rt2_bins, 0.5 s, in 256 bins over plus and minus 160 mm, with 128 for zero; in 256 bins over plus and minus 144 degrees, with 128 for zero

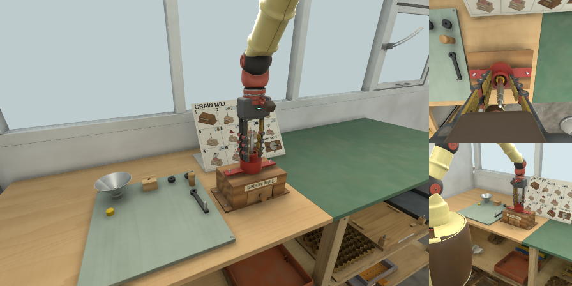R 586 -330 145, -1 1 -100, -35 -94 0, 41. Base. Camera 231 163 428, 68 -63 -38, -69 -73 -2

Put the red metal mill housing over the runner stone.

0 128 128 124 128 128 128 194 128 128 128
